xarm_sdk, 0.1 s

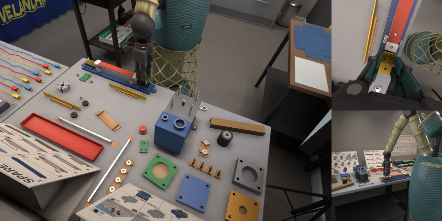R 545 -293 88, 0 0 -100, -82 57 0, 32. Base. Camera 1212 -364 668, -60 18 -78, 19 98 8
arm.set_servo_cartesian([544.6, -292.6, 88.4, -180.0, -0.2, -124.6])
arm.set_gripper_position(240)
base.move(0.0, 0.0, 0.0)

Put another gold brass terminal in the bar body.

arm.set_servo_cartesian([546.0, -289.9, 85.6, -180.0, -0.1, -124.6])
arm.set_gripper_position(0)
